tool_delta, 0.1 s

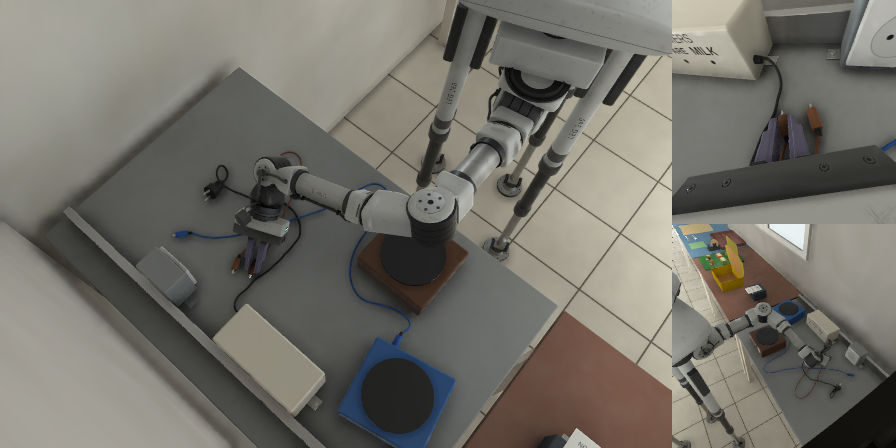R -195 1232 431, -24 64 -73, -95 0 32, 12. Base. Camera 1247, -1 92 40, 100 1 0

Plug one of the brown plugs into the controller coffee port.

R520488491498500502488
